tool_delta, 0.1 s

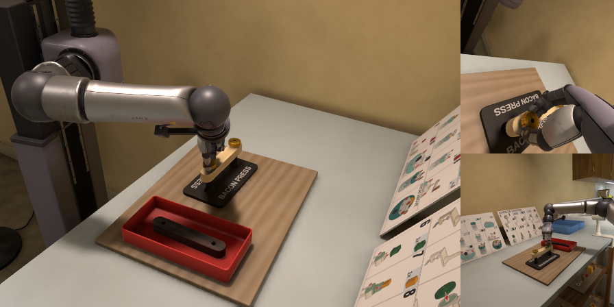R -32 464 682, 0 100 0, 7 0 100, 22, tips 12 22 104, 20 56 105, 5 57 105, -8 36 47. Base. Camera 559, 1 54 84, 100 -3 0

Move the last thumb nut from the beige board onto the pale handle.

R501500500500500526485t502514496i499493498m500492497r500500500 B500500500
